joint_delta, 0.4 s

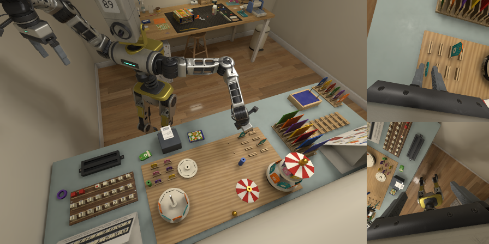R joints 154 1 -130 46 -22 115 -143, 398 -66 565, 0 0 -100, 0 -100 0, 110. L joints 93 125 -105 93 -117 84 108, 65 703 104, -30 30 -91, 71 71 0, 20. Torso joints 468. Base. Camera 682 619 921, -51 -27 -82, -44 90 -2

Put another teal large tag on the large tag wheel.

R500500500500500501500500 L501498499493503499499500
